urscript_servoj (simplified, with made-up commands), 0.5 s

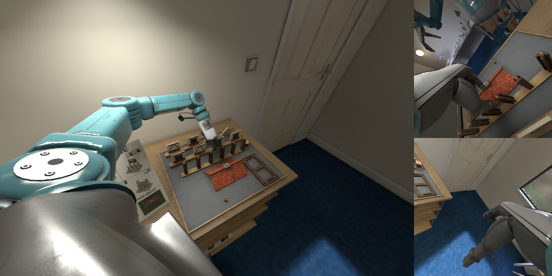R joints 76 52 -58 134 -123 100 -111, 429 -200 308, 0 0 -100, 100 0 0, 96, tips 15 -12 123, 21 106 124, 4 106 125. L joints 71 61 -75 71 121 -78 -110, 474 368 145, 20 -7 -98, 30 95 -1, 17, tips 15 -24 124, 15 -69 125, 6 -44 74. Torso joints 373. Base. Head 43 41. Camera 108 57 617, 55 51 -66, 68 -73 0
right: servoj([1.3321, 0.9144, -1.0040, 2.3346, -2.1389, 1.7433, -1.9374])
right: rq_move(0)
right: set_thumb([0.015, -0.012, 0.123])
right: set_index([0.021, 0.106, 0.124])
right: set_middle([0.004, 0.106, 0.125])
left: servoj([1.2317, 1.0685, -1.3177, 1.2382, 2.1136, -1.3604, -1.9267])
left: rq_move(209)
left: set_thumb([0.015, -0.024, 0.124])
left: set_index([0.015, -0.069, 0.125])
left: set_middle([0.006, -0.044, 0.074])
set_torso([0.373])
set_base([0.000, 0.000, 0.0000])
set_head([0.7513, 0.7225])

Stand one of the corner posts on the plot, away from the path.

left: servoj([1.2111, 1.0419, -1.3185, 1.1914, 2.1029, -1.3748, -1.9888])
left: set_thumb([0.015, -0.023, 0.124])
set_head([0.7492, 0.7223])
